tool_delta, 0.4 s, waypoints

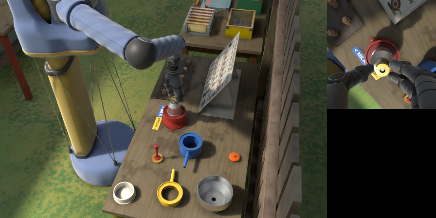R 4 1332 1428, 0 100 0, 59 0 -81, 33, tips 0 -28 177, 15 27 178, -15 27 178. Base. Camera 1507, -3 71 71, 100 4 0

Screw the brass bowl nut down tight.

R500500500500500500491t500505500i500495500m500495500 B500501500
